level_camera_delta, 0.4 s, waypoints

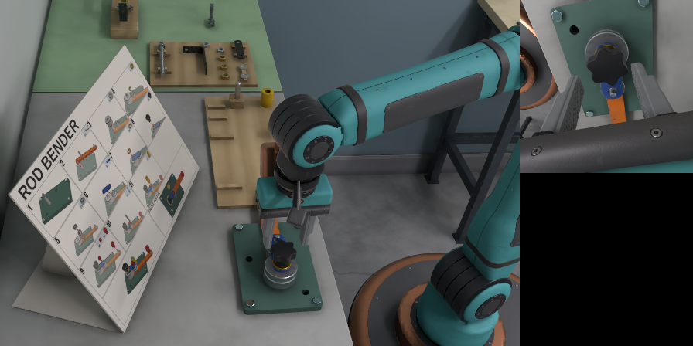R 113 786 740, 0 100 0, -98 0 -19, 51. Camera 899, 6 66 75, 100 -9 0

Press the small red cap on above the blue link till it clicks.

R503496606500500500483
